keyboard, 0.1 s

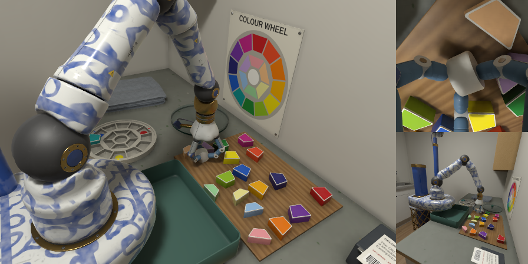R 36 579 707, 0 100 0, 67 0 75, 33, tips 0 -24 131, 22 12 132, -21 11 131. Base. Camera 614, 2 56 83, 100 -3 0

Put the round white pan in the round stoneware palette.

> r1 x15
